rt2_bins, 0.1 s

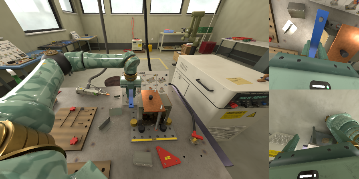R 267 -480 252, -1 0 -100, -91 42 1, 110. L 485 293 252, -1 1 -100, 58 -81 -1, 26. Base. Head 33 37. Camera 151 48 608, 67 44 -60, 55 -84 0

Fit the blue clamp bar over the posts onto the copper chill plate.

0 128 128 128 128 128 128 0 138 110 137 128 128 128 217 128 128 128 128 128
